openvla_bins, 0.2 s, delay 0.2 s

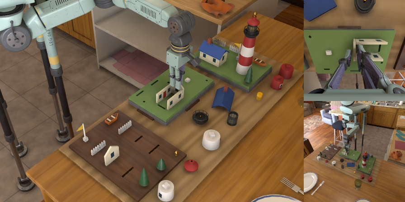R 96 -71 1397, 0 74 67, -66 50 -55, 15. Base. Camera 996, 0 -74 -68

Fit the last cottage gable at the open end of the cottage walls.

128 120 121 128 128 128 36 128 128 128
